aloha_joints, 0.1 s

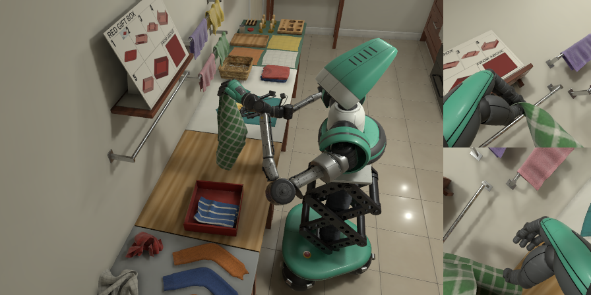R joints 18 58 -38 137 -31 -48 169, 498 -119 253, 67 74 -1, 74 -67 1, 48, tips 15 15 125, 21 78 126, 4 78 125, -12 78 122, -28 80 109. L joints 78 46 -43 121 37 -51 45, 551 53 495, 71 -41 -57, -50 28 -82, 0, tips 14 -44 124, 23 -50 126, 6 -50 126, -12 -47 122, -28 -49 109. Torso joints 257. Base. Camera 209 1222 1303, 22 -70 -68, -97 -26 -6
[1.364, 0.803, -0.748, 2.108, 0.652, -0.890, 0.777, 0.00, 0.014, -0.044, 0.124, 0.023, -0.050, 0.126, 0.006, -0.050, 0.126, -0.012, -0.047, 0.122, -0.028, -0.049, 0.109, 0.306, 1.012, -0.664, 2.390, -0.547, -0.840, 2.948, 0.49, 0.015, 0.015, 0.125, 0.021, 0.078, 0.126, 0.004, 0.078, 0.125, -0.012, 0.078, 0.122, -0.028, 0.080, 0.109, 0.257, 0.000, 0.000, 0.000]

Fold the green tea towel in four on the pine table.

[1.364, 0.802, -0.749, 2.108, 0.651, -0.891, 0.777, 0.00, 0.021, -0.084, 0.098, 0.017, -0.025, 0.112, 0.005, -0.036, 0.118, -0.012, -0.047, 0.122, -0.028, -0.049, 0.109, 0.306, 1.011, -0.663, 2.389, -0.548, -0.839, 2.948, 0.49, 0.015, 0.016, 0.125, 0.021, 0.079, 0.126, 0.004, 0.078, 0.126, -0.012, 0.078, 0.121, -0.028, 0.080, 0.110, 0.257, 0.000, 0.000, 0.000]
